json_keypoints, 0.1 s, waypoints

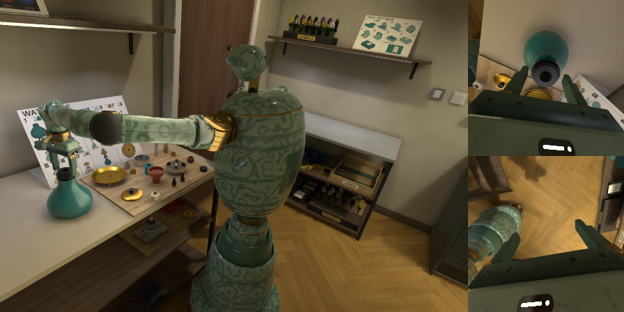R 192 -568 175, 0 0 -100, 0 -100 0, 110. L 522 511 172, 0 0 -100, 97 25 0, 68. Base. Camera -384 918 716, 44 -78 -44, -83 -54 13
{"right": {"points": [191.6, -568.5, 294.8, 191.6, -503.5, 174.8, 191.5, -633.5, 174.9]}, "left": {"points": [522.3, 511.3, 291.8, 565.0, 522.1, 171.8, 479.8, 499.7, 171.9]}, "base": [0.0, 0.0, 0.000]}

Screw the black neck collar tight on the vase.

{"right": {"points": [191.6, -568.6, 294.6, 191.6, -503.6, 174.6, 191.6, -633.6, 174.6]}, "left": {"points": [522.3, 511.9, 291.2, 564.9, 523.2, 171.3, 480.0, 499.5, 171.2]}, "base": [0.2, -0.6, 0.000]}
